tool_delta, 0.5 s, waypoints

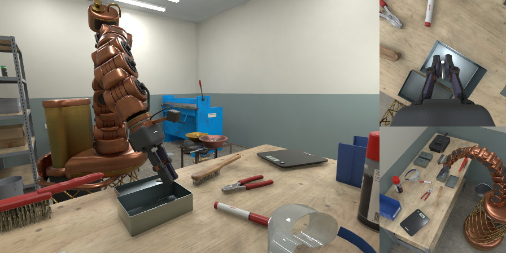R -54 205 460, 46 87 -18, -37 0 -93, 11. Camera 292, 0 18 98, 100 2 0

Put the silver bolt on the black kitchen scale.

R599341524515498474489
